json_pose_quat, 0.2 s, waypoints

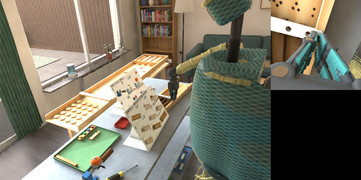R 566 -577 64, -1 1 -100, -100 6 1, 8. Base. Camera -88 845 928, 53 -72 -44, -82 -56 -8
{"arm": {"position": [0.566, -0.577, 0.064], "rotation": [0.002, 0.685, -0.729, -0.006], "gripper": 0.008}, "base": [0.000, 0.000, 0.000]}

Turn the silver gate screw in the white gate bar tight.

{"arm": {"position": [0.573, -0.578, 0.064], "rotation": [-0.001, 0.509, -0.861, -0.004], "gripper": 0.000}}
